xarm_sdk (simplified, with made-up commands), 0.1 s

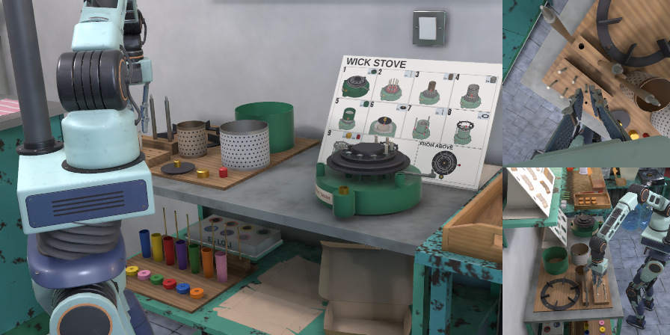R 172 605 961, 0 0 -100, 100 1 0, 17. Base. Camera -43 -1182 1408, 27 91 -31, 95 -30 -5
arm.set_servo_cartesian([172.4, 604.6, 961.2, -180.0, 0.0, 90.6])
arm.set_gripper_position(105)
base.move(0.0, 0.0, 0.0)

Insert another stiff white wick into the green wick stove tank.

arm.set_servo_cartesian([172.5, 604.8, 954.6, -180.0, -0.2, 90.5])
